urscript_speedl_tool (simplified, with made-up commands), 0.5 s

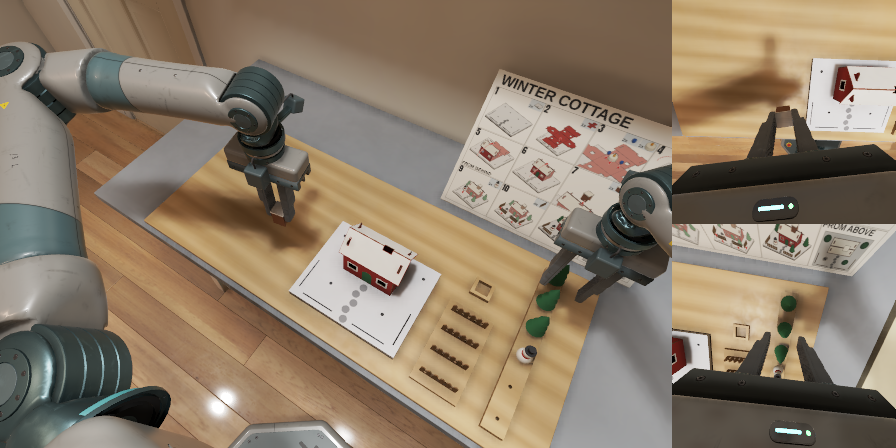R 384 642 282, 0 100 0, 83 0 -55, 50. L -121 610 427, 0 100 0, 92 0 -40, 28. Base. Camera 759, -2 84 54, 100 2 0

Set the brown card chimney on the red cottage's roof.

right: speedl(in_tool([0.000, 0.000, 0.000, 0.00, 0.00, 0.00]), a=5)
right: rq_move(156)
left: speedl(in_tool([0.025, 0.234, -0.044, 0.01, -0.01, 0.18]), a=5)
left: rq_move(210)
set_base([0.000, 0.000, 0.000])
